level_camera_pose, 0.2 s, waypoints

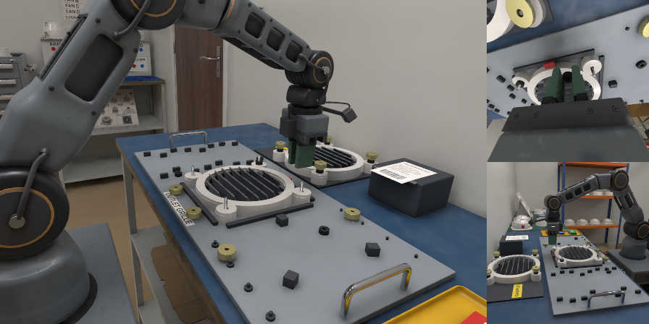R 129 243 672, 0 100 0, 41 0 -91, 16. Base. Camera 1129, 1 35 94, 100 -3 0
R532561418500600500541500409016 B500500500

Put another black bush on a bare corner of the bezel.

R532561408500600500541500409000
